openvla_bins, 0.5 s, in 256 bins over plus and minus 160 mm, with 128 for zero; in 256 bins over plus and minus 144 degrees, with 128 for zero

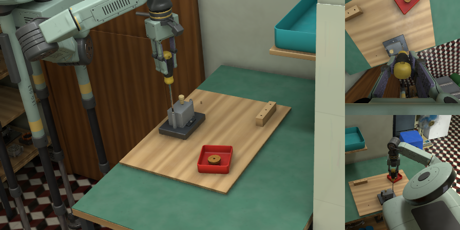R -15 -149 1686, 11 85 51, -78 40 -48, 31. Base. Camera 1008, -11 -85 -52

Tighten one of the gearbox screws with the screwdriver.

126 129 127 135 176 157 0 128 128 128
